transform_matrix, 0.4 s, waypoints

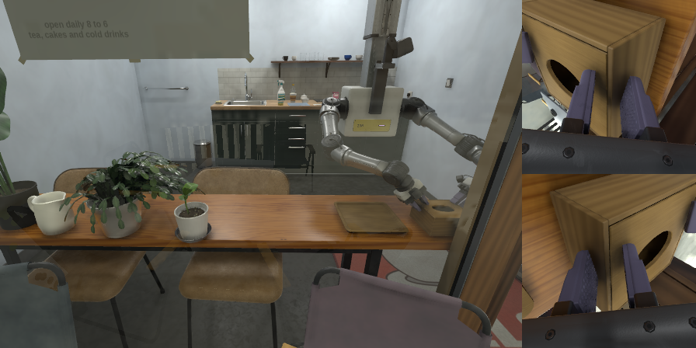R 671 15 88, 6 66 -75, -18 74 64, 28. L 667 167 87, 7 -66 -75, 17 74 -65, 28. Base. Camera 1614 -584 601, -92 -3 -38, -3 100 -1
right matrix: -0.982 -0.180 0.063 0.671 -0.094 0.743 0.662 0.015 -0.166 0.644 -0.746 0.088; gripper: 0.028
left matrix: -0.983 0.170 0.067 0.667 0.083 0.743 -0.664 0.167 -0.163 -0.647 -0.745 0.087; gripper: 0.028
base: 0.000 0.000 0.000

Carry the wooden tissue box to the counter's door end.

right matrix: -0.979 -0.196 0.053 0.669 -0.109 0.727 0.678 0.024 -0.172 0.658 -0.733 0.081; gripper: 0.025
left matrix: -0.980 0.190 0.062 0.667 0.099 0.729 -0.677 0.158 -0.174 -0.658 -0.733 0.080; gripper: 0.025
